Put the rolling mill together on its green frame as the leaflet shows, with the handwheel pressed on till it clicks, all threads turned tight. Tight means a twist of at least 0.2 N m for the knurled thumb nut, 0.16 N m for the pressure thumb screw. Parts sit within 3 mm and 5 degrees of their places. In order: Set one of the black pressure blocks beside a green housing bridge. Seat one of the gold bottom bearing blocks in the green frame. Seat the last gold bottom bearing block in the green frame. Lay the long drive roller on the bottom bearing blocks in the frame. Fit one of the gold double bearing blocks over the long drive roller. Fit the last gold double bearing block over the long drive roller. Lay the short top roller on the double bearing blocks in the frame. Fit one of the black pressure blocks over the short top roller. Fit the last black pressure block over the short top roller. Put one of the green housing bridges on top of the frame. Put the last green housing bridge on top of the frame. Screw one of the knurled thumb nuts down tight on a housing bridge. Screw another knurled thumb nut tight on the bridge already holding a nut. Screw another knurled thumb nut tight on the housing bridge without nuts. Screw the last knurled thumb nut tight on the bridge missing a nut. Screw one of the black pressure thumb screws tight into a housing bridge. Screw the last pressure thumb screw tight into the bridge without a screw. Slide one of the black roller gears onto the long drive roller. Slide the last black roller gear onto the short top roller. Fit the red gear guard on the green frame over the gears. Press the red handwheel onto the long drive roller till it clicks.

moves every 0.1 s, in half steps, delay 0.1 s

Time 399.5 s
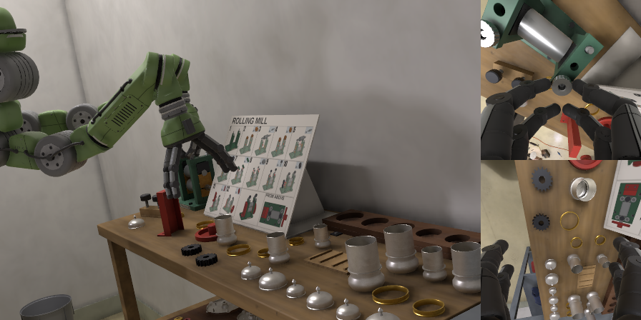C510 R469564581520598495584486552126t518426647i518574647m482574647r482426647e390538601 L451565704496599491592500462028t518522646i518478646m482491646r482512646e380528701

L508496498500420500500t500502501i500498501
L512498501500398500500t500498500i500501500m500494500r500504500
L511498505500390500500t500496500r500502500
L510498507500388500500
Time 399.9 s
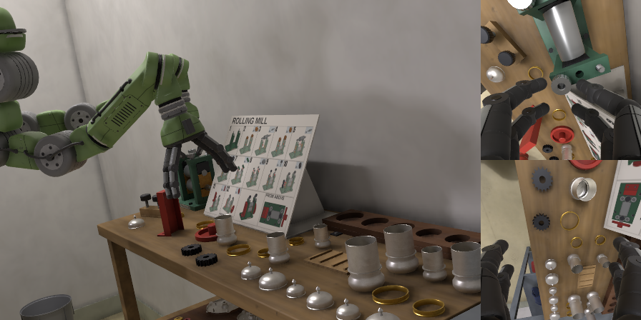C510 R469564581520598495584485552126t518426647i518574647m482574647r482426647e390538601 L454565704502599490597501523035t518526646i518475647m482477646r482523647e380527701

L509498508500386500500m500499500
L508498510501388498500
L504498512501388498500
L502498516500388500500
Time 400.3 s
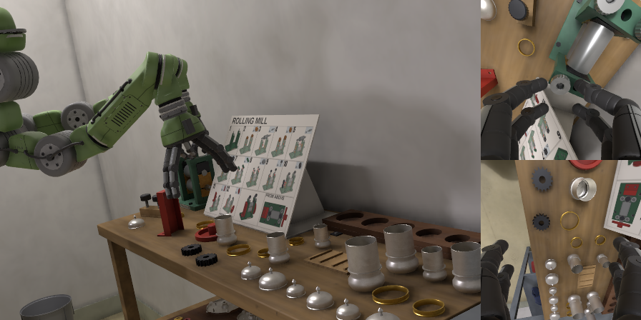C510 R469564581520598495584485552126t518426647i518574647m482574647r482426647e390538601 L456565706509599495547500588032t518524646i518475647m482476646r482524647e377525700

L499498516500388500500
L496498517501388498500
L493500514501388498500
L489498512500388500500
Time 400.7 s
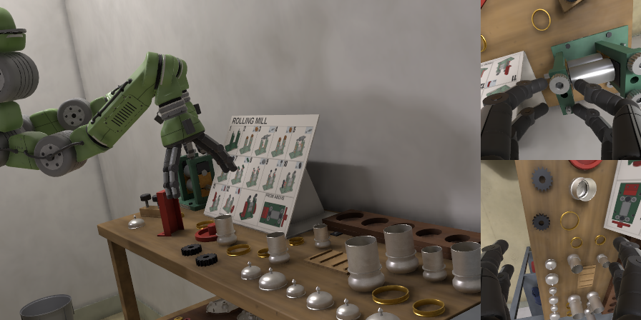C510 R469564581520598495584485552126t518426647i518574647m482574647r482426647e390538601 L456565710510599504465500594032t518524646i518475647m482476646r482524647e376522699

L488498511500388500500
Re503502499 L486496510501386498500e504480498
L483498508501386498500e506492499
L481498504500388500500e509496501
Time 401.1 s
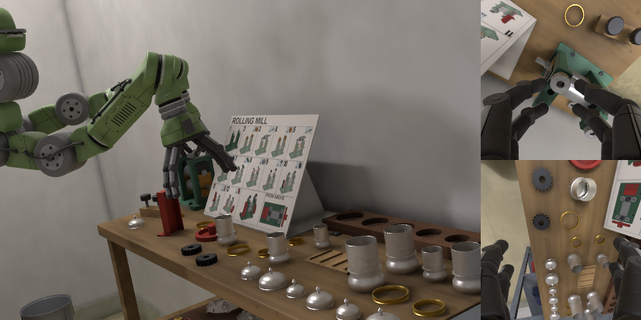C510 R469564581520598495584485552126t518426647i518574647m482574647r482426647e390539601 L454565712504599510407500536032t518524646i518475647m482476646r482524647e376517698

L481498499500388500500e511494502
L482498498500386500500e511492502
L482500495500386500500e509494504
Re503502499 L484500492500388500500e508494503
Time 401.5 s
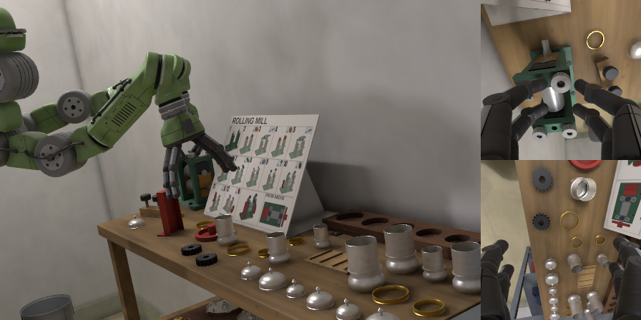C510 R469564581520598495584485552126t518426647i518574647m482574647r482426647e390539601 L450565712495599509411500455032t518524646i518475647m482476646r482524647e377516698

L488498489500388500500e508492503
Re503502499 L489498488500386500500e507492505
L492498487501386498500e504496505
Re503502499 L495498487501390498500e502496504
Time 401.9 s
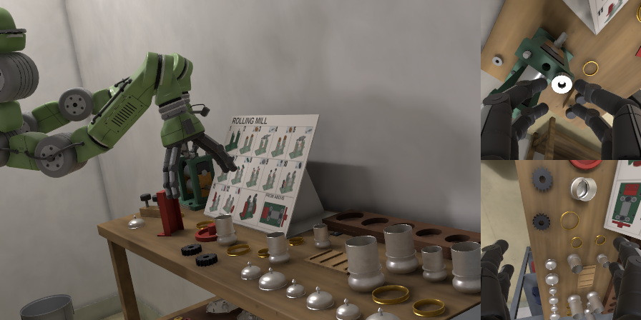C510 R469564581520598495584486552126t518426647i518574647m482574647r482426647e391539601 L448565709490599503474500403032t518524646i518475647m482476646r482524647e379515699

Re503504499 L496498488498410499500e502494504
L498498492498434499500t500498500i500503500m500502500r500497500
L498500496500464500500t500496500i500505500m500505500r500495500
L498500499t500496500i500505500r500495500
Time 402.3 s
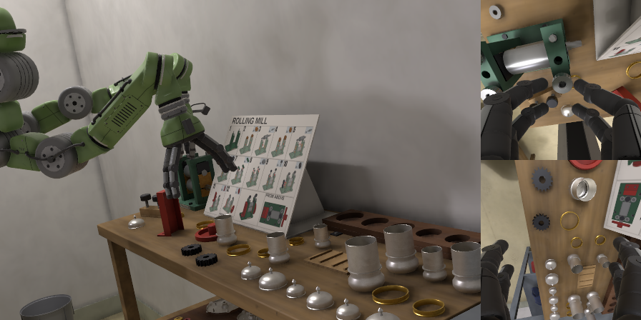C510 R469564581520598495584485552126t518426647i518574647m482574647r482426647e391539601 L448565707490599497533500406030t518523646i518477647m482477646r482522647e378514700

L497502501t500496500i500505500m500504500r500495500
L496502502t500501500i500505500m500505500r500495500
L496502502500502500500i500505500r500495500
Li500501500m500505500r500495500
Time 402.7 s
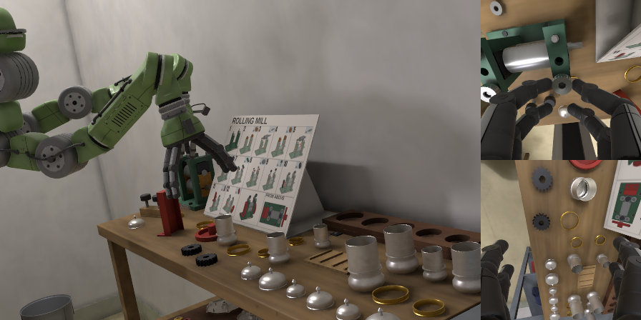C510 R469564581520598495584485552126t518426647i518574647m482574647r482426647e391539601 L448566707490599497535500406023t518521646i518482647m482482646r482516647e378514700

Li500499500m500505500r500495500
Lm500505500r500495500
L497500501500502500500m500505500r500495500
Lm500505500r500495500
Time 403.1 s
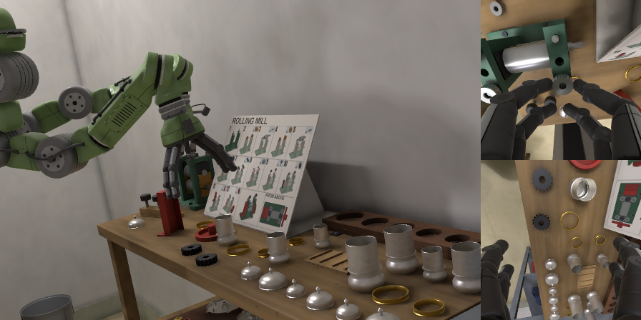C510 R469564581520598495584485552126t518426647i518574647m482574647r482426647e391539601 L448566707490599497534500406024t518522646i518482647m482488646r482511647e378514700

Lm500505500r500495500
Lm500505500r500495500
Lt500494499i500509497m500508497r500491496
Lt500480492i500529486m500526484r500473483
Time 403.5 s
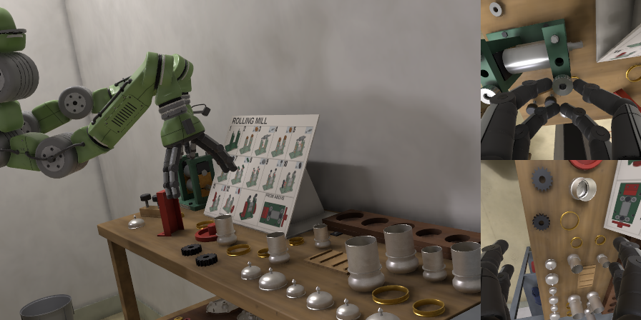C510 R469564581520598495584485552126t518426647i518574647m482574647r482426647e391539601 L448566707490599497533500406024t518522646i518482647m482493647r482506647e378514700

Lt500498500i500504499m500505498r500494498
Lt500485494i500522490m500523487r500477487
L497496501500506500500t500473486i500538477m500538473r500462472
L496498502500526500500t500466480i500545467m500545461r500455460
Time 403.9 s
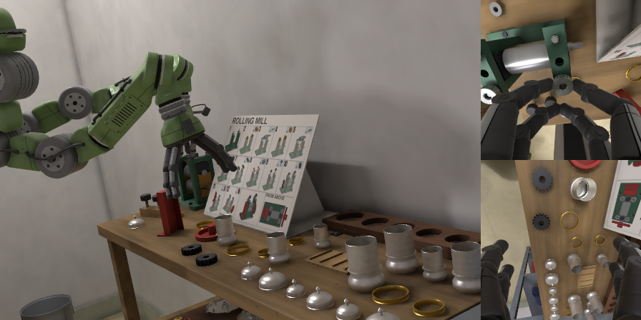C510 R469564581520598495584485552126t518426647i518574647m482574647r482426647e391539601 L448566707490599497533500406018t518519646i518485646m482494646r482504646e378514700

L494498505500550500500m500545462r500456461
Re496488502 L496496509498578499500i500545468r500455461e507528497
L498496513498600499500e504530498
L500496514499612497500e501516496
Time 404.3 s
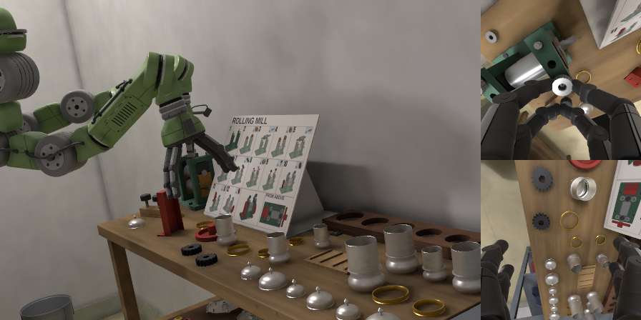C510 R470564581520598495584486552126t518426647i518574647m482574647r482426647e390538601 L448566709489599501489500401017t518518645i518485646m482495646r482504646e379517699

L503496514500614500500e496506495
Re503498499 L505496511500614500500e499514497
Re503496499 L506496509500614500500e499518497
L508496506500614500500
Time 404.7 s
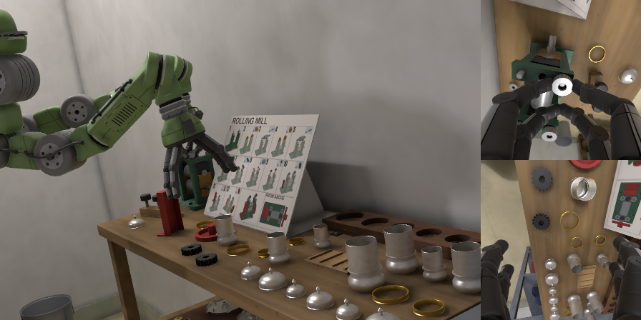C510 R470564581520598495584486552126t518426647i518574647m482574647r482426647e390538601 L450566712494599509418500442017t518517645i518485646m482495646r482504646e379520699

L509496504500614500500
L509496501500614500500
L508496498500614500500
L508496496500614500500
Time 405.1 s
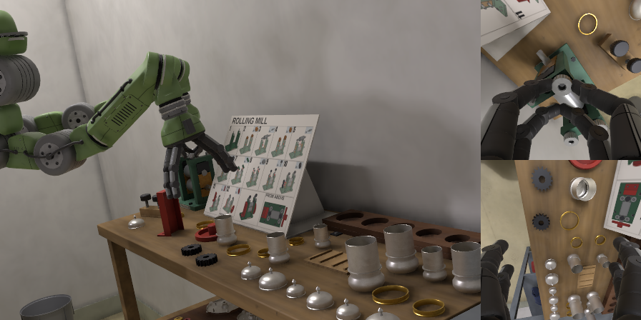C510 R470564581520598495584486552126t518426647i518574647m482574647r482426647e390538601 L454566712503599510403500523017t518517645i518485646m482495646r482504646e378526698

L506496495500614500500
L504496491499614502500
L502496489499614502500
L501496488500614500500
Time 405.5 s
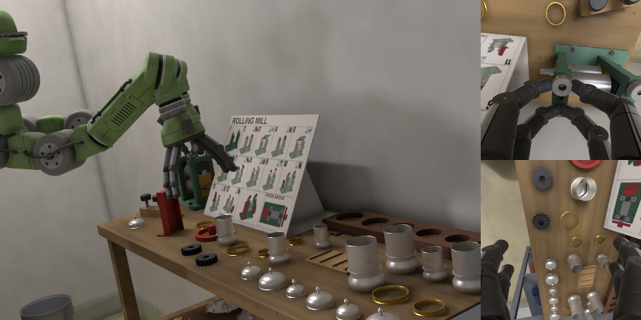C510 R469564581520598495584485552126t518426647i518574647m482574647r482426647e390538601 L457567710509599505452500588017t518517645i518485646m482495646r482504646e379531699

L496496488500616500500
L493496488500614500500
L492496490500614500500e505492506
Re503500499 L490496490500614500500e501480506
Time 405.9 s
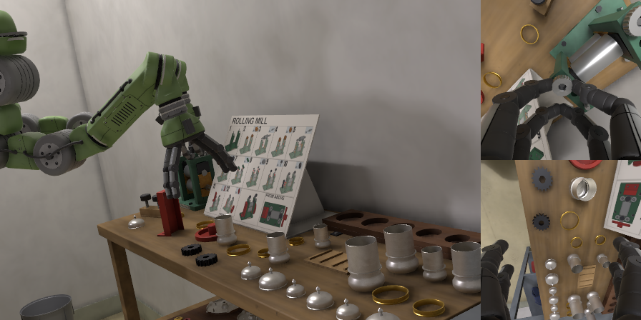C510 R469564581520598495584485552126t518426647i518574647m482574647r482426647e390538601 L457567706510599496535500594016t518517645i518485646m482495646r482504646e379534700

L486496493500614500500
L485496494500612500500
L483496496500612500500
L483496500500614500500
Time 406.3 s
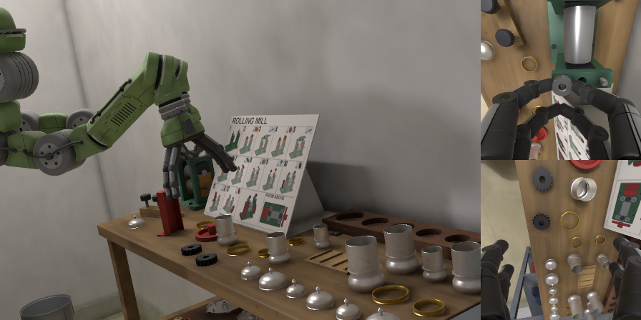C510 R469564581520598495584485552126t518426647i518574647m482574647r482426647e390538601 L454567704503599490593501536016t518517645i518485646m482495646r482504646e380531700

L482496502500610500500t501475488i500537478m500536474r500463473
L485496504500592500500t500491497i500514495m500514493r500486493
L489496505500568500500t500501500i500500501m500500501r500500501
L493496503500538500500i500499500m500499500r500501500
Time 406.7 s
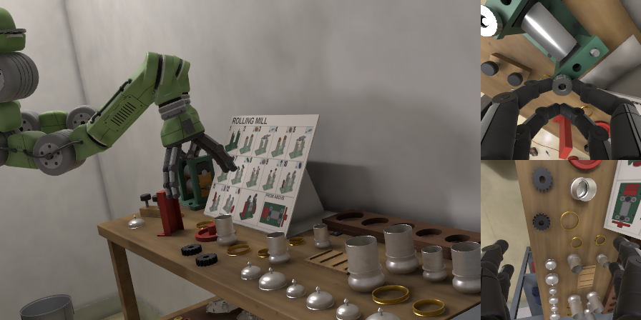C510 R469564581520598495584485552126t518426647i518574647m482574647r482426647e390538601 L451566704496599490593501464018t518518645i518484646m482494646r482504647e381529701

Lt500501499i500499499m500499499r500501499
L497496501t500502500i500499499m500499499r500501499
L497494501499494497500t500506500i500496499m500494499r500506499
L498494499499474497500t500508501i500493500m500486500r500513500
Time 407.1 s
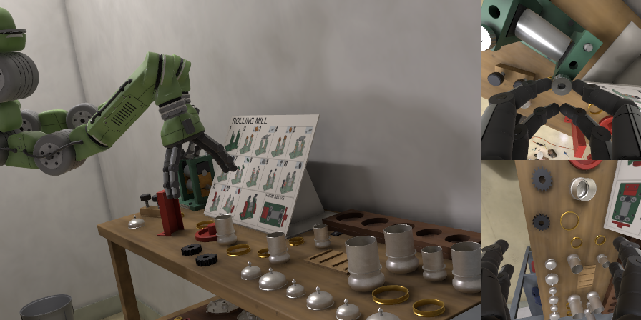C510 R469564581520598495584485552126t518426647i518574647m482574647r482426647e390538601 L451566704495599491589501455024t518521645i518481646m482491646r482507646e381527700

L503496499500450500500t500506501m500486500r500516500
L507498500500420500500t500502501i500497501m500489501
L510498500500398500500t500498500
L512498501500388500500t500497500r500503500
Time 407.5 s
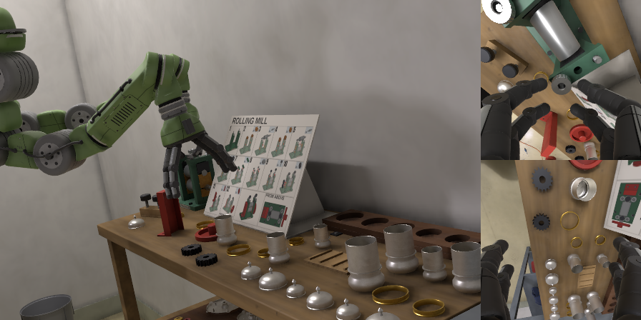C510 R469564581520598495584485552126t518426647i518574647m482574647r482426647e390538601 L452566704500599490600500499037t518528646i518475647m482477646r482522646e380527701

L511498505500386500500t500497500i500501500
L509500508500388500500
L508498510501388498500
L505498513501388498500
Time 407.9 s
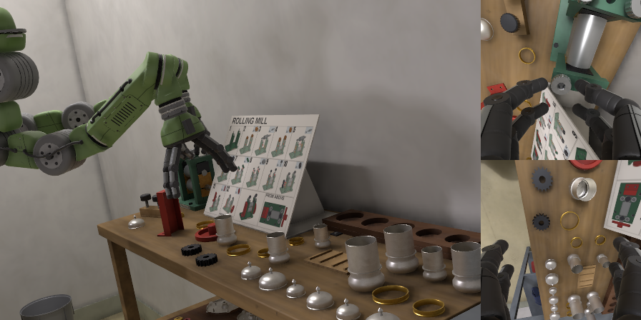C510 R469564581520598495584485552126t518426647i518574647m482574647r482426647e390538601 L456566705507599493567500574033t518524646i518476647m482476647r482524646e378526700

L502498516500386500500
L499498516500386500500
L497498515501386498500
L494498515501388498500
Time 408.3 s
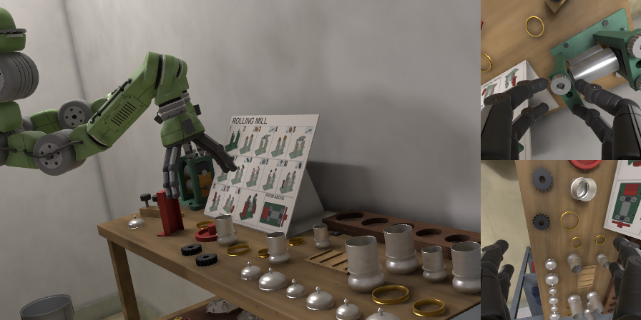C510 R469564581520598495584485552126t518426647i518574647m482574647r482426647e390538601 L457566709510600501488500599032t518524646i518476647m482476647r482524646e376523699

L490498515500388500500
L487498513500386500500
L484496509501386498500e506486499
L482498505501386498500e508498498
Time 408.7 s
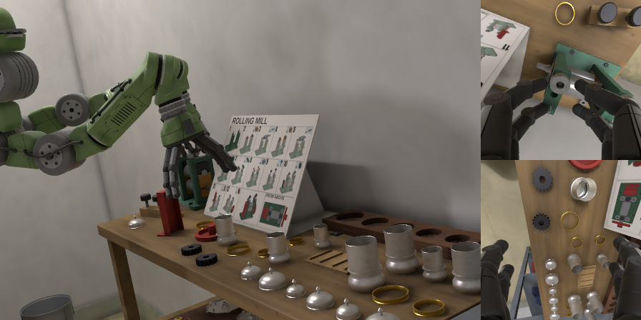C510 R469564581520598495584485552126t518426647i518574647m482574647r482426647e390538601 L455566712506599509418500557032t518524646i518476647m482476647r482524646e376518698

Re503502499 L483498503498388499500e509492501
L482498502498386499500e509490501
L481498499500386500500e511494502
L482500495500386500500e511496502
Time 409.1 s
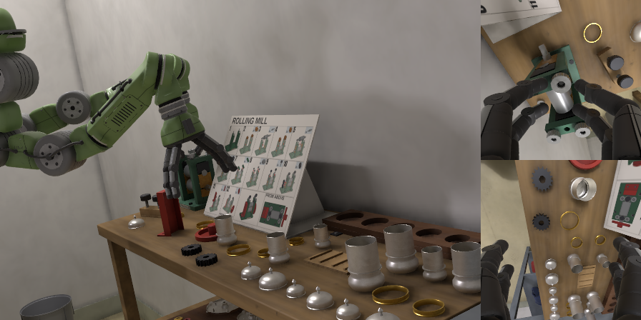C510 R469564581520598495584485552126t518426647i518574647m482574647r482426647e390538601 L451565712498599510403500476032t518524646i518476647m482476647r482524646e377517698

L484498492500386500500e511492502
L488498489500386500500e509490504
Re502502501 L490498486500386500500e507490505
Re503504499 L491500484500386500500e505492503
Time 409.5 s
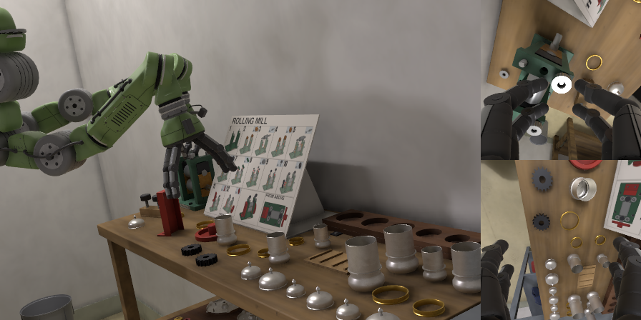C510 R469564581520598495584485552126t518426647i518574647m482574647r482426647e390538601 L449565710491599505454500411032t518524646i518476647m482476647r482524646e378516699

L495498487500390500500e504498505
Re503504499 L497498491500408500500e502496504
L498498492500432500500t500498500i500503500m500503500r500498500
L498500496500464500500t500496500i500506500m500505500r500496500
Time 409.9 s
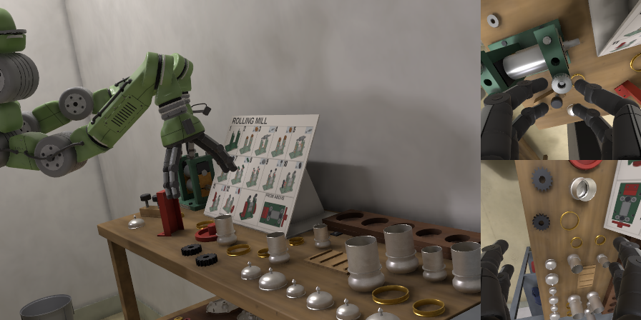C510 R469564581520598495584485552126t518426647i518574647m482574647r482426647e390539601 L448565707490599498525500403032t518524646i518476647m482476647r482524646e379514699

Lt500496500m500505500r500496500
L497502501t500496500i500506500m500505500r500496500
L497502501t500496500i500506500m500505500r500496500
Lt500498500i500502500m500505500r500496500
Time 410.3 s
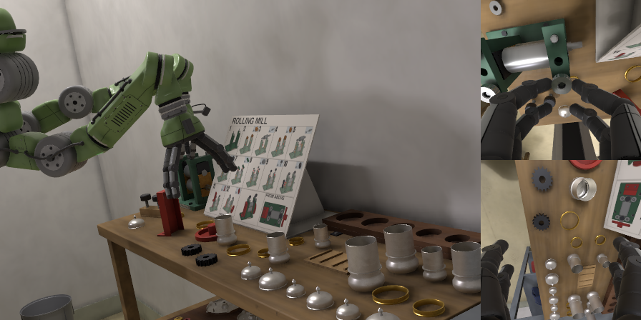C510 R469564581520598495584485552126t518426647i518574647m482574647r482426647e390539601 L449566707490599497535500406022t518519646i518482647m482482647r482519646e379513700

Lt500501500i500500499m500505500r500496500
L497500501500502500500m500505500r500496500
Lm500505500r500496500
Lm500505500r500496500
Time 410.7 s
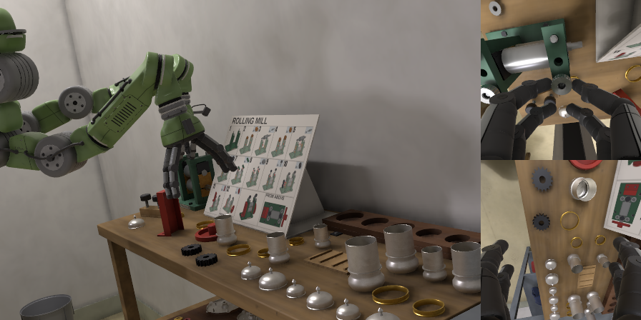C510 R469564581520598495584485552126t518426647i518574647m482574647r482426647e390539601 L449566707490599497534500406023t518520647i518481647m482488647r482515646e379514700

Lm500506500r500495500
L494500501500502500500m500506500r500495500
Lr500495500
Lr500495500
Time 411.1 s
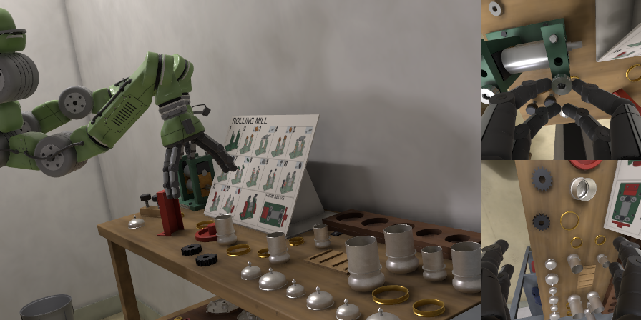C510 R469564581520598495584485552126t518426647i518574647m482574647r482426647e390539601 L448566707489599497533501406023t518520647i518481646m482494647r482509647e379514699

L497498501r500495500
Lt500487495i500519492m500520489r500482490
Lt500473487i500536480m500537474r500466476
L497498501499504497500t501465480i500546468m500546459r500456462
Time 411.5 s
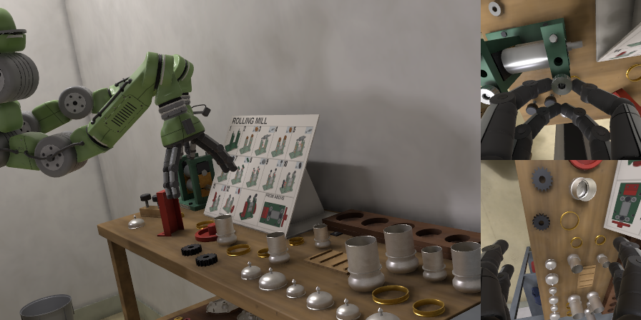C510 R469564581520598495584485552126t518426647i518574647m482574647r482426647e390539601 L448566707489599497533501406019t518518646i518484646m482495647r482506646e379514699

L498498503499524497500m500545460
L497496508500550500500r500458464
Re498494499 L498496513500580500500t500468481e508522498
L500496514500602500500t499468481e505526496
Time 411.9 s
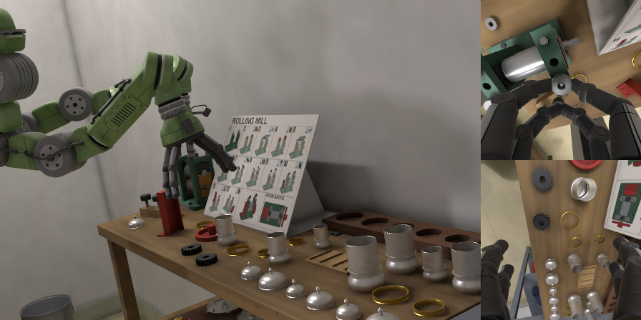C510 R469564581520598495584485552126t518426647i518574647m482574647r482426647e390539601 L448567708489599499508500400016t519517645i518484645m482496646r482505645e379515699

L503496514500614500500e501516496
L505496513500616500500e498506496
L507496512498616499500
L510496510498616499500
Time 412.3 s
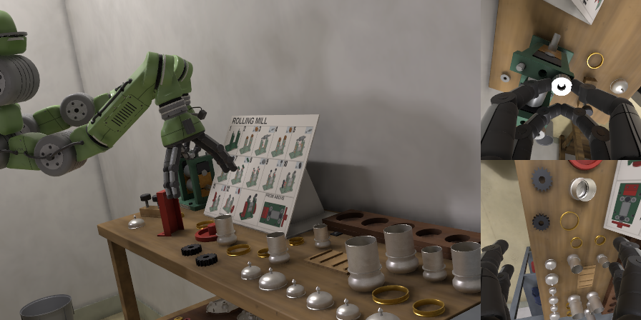C510 R469564581520598495584486552126t518426647i518574647m482574647r482426647e390538601 L449567711492599507431500427016t518517645i518484645m482496646r482505645e379519699

L510496507500616500500
Re503498499 L512496503501616498500e498526499
L512496501500616500500
L511496498500616500500
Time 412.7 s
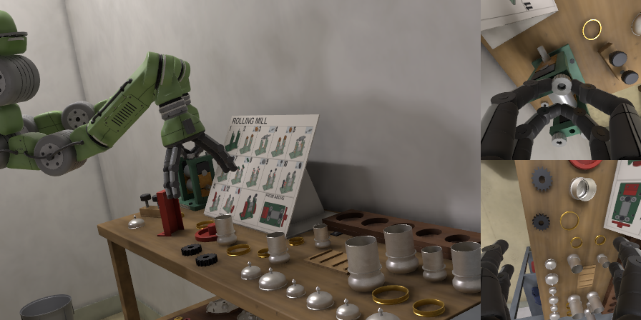C510 R469564581520598495584486552126t518426647i518574647m482574647r482426647e390538601 L453567712501599511400500505016t518517645i518484645m482496646r482505645e378525698

L509496494500616500500
L508496491500614500500
L505496489499616502500
L503496488499616502500
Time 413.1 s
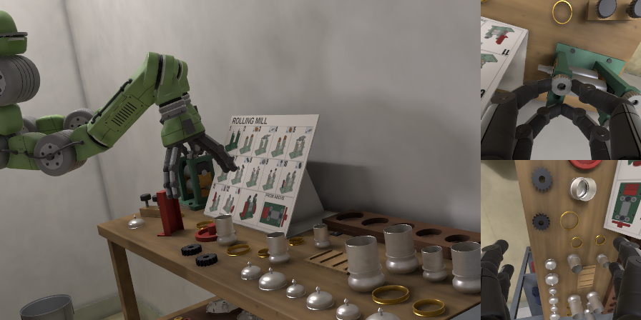C510 R469564581520598495584486552126t518426647i518574647m482574647r482426647e390538601 L456567711508599507438500579016t518516645i518484645m482496646r482505645e378531699

L500496486500616500500
L496494485498616499500
L493496486500616500500
L491496489500614500500e505490506
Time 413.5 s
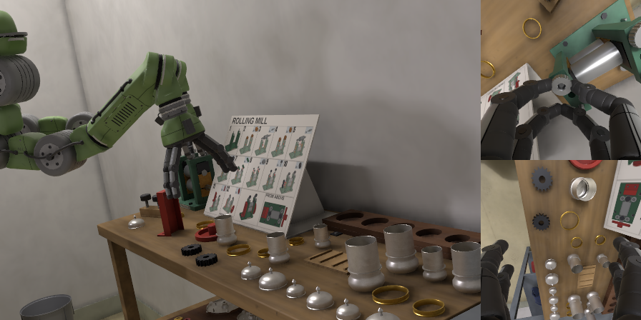C510 R469564581520598495584486552126t518426647i518574647m482574647r482426647e390538601 L457567707510599498520500598016t518517645i518484645m482496646r482505645e379534700

L488496489500614500500
L484496492500616500500
L483494493500616500500
L482496498502616501500
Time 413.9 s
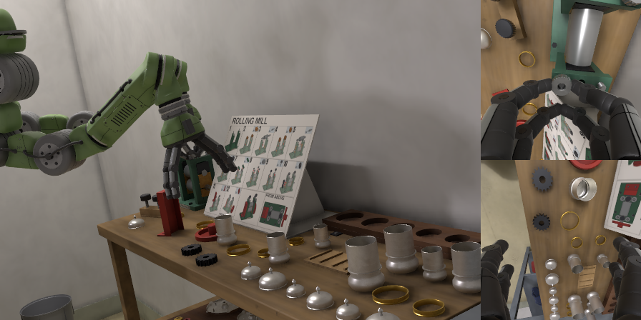C510 R469564581520598495584485552126t518426647i518574647m482574647r482426647e390538601 L455567704505599491587500549016t518517645i518484645m482496646r482505645e380533700

L481496499502616501500
L482494502500610500500t501475487i500537479m500537473r500466475
L485494504500592500500t500491497i500514495m500514493r500487494
L488494507500568500500t500501500i500500501m500499500r500500501
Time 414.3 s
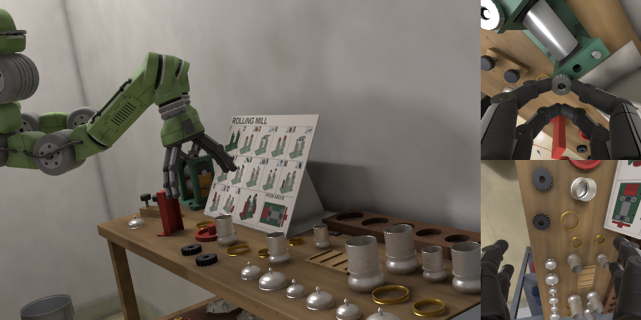C510 R469564581520598495584485552126t518426647i518574647m482574647r482426647e390538601 L451567704497599490595500469017t518517645i518484646m482496646r482505645e381530701

L492494504500538500500i500499500r500501500
Lt500501499i500499499m500499499r500501499
L497496501t500501499i500499499m500499499r500502499
L497496501500494500500t500505500i500495500m500494500r500506500
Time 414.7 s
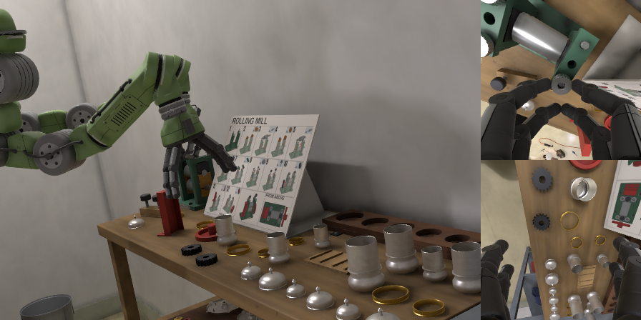C510 R469564581520598495584485552126t518426647i518574647m482574647r482426647e390538601 L450566704494599491585500447022t518519645i518481646m482494646r482508646e381527700

L498494499500474500500t500509501i500491500m500486500r500514501
L502496497500448500500t500507501i500493500m500484500r500514501
L507498497500420500500t500502501i500497500
L510500500500396500500t500498500i500502500
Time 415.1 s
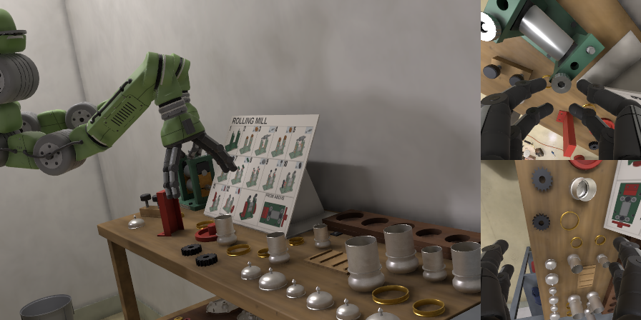C510 R469564581520598495584485552126t518426647i518574647m482574647r482426647e390538601 L451565704497599490596500472038t518527646i518474646m482480646r482521647e380526701

L513498502500386500500t500497500r500502500
L512498503500386500500
L510498507501386498500
L508498510501384498500
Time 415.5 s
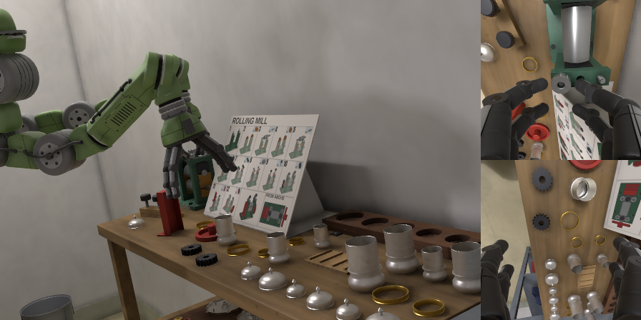C510 R469564581520598495584485552126t518426647i518574647m482574647r482426647e390538601 L455566704505599491585501553033t518524646i518476646m482476646r482524647e379525700

L505498513500384500500
L504498515500384500500
L500498517500386500500
L496498517500386500500
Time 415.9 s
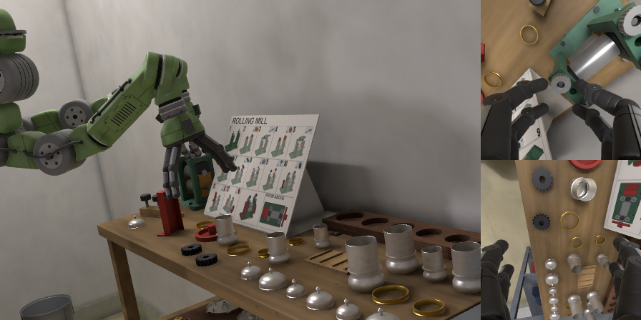C510 R469564581520598495584485552126t518426647i518574647m482574647r482426647e390538601 L457565707510599498515500599032t518524646i518476646m482476646r482524647e377523700

L493498514501386498500
L491498513501384498500
L487498513500384500500
L485498512500384500500e507486497
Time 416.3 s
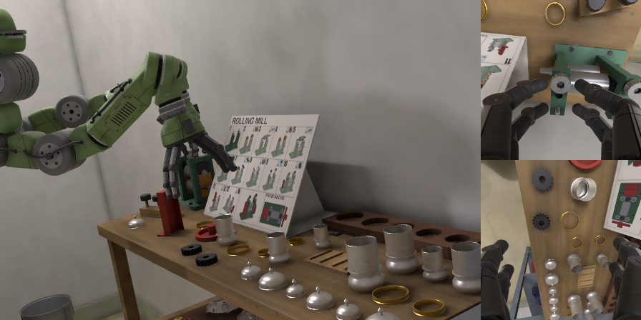C510 R469564581520598495584485552126t518426647i518574647m482574647r482426647e390538601 L456566711508599507435500576032t518524646i518476646m482476646r482524647e375519699

L483498508500384500500e508496498
L482498505500384500500e510496500
L483498500500384500500e510494500
L482500498500386500500e512494501
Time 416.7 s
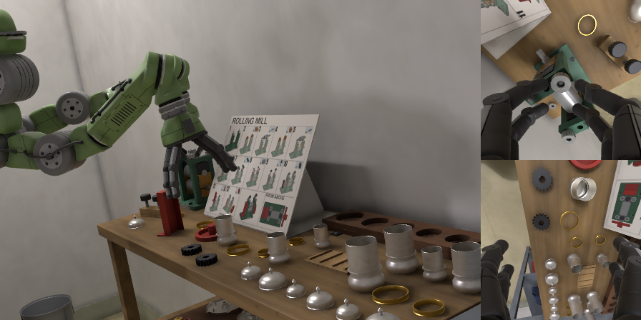C510 R469564581520598495584485552126t518426647i518574647m482574647r482426647e390538601 L453565712500599510400500499032t518524646i518476646m482476646r482524647e376517698

L482498495500386500500e511494502
L483498493500384500500e508494503
L485498490500384500500e508494503
L489498488500384500500e508496503
